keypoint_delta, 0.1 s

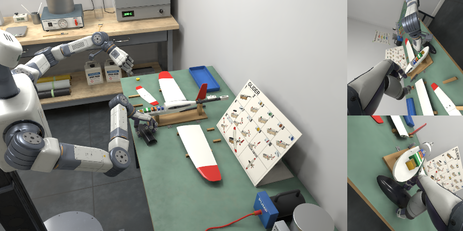R -146 983 1104, 16 94 -30, 89 -1 46, 64, tips 15 8 124, 23 86 125, 7 86 125, -10 40 66, -22 39 60. L -236 761 1343, 54 81 21, -45 7 89, 13, tips 15 -28 124, 15 -67 125, 6 -44 74, -10 -40 66, -21 -39 60. Base. Camera 1000, 0 62 78, 100 1 0

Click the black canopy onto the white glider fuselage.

R501502500509500505489501494t500506500i500494500m500495500r500500500l500500500 L501500500497501505501501497t500500500i500500500m500500500r500500500l500500500 B500500500
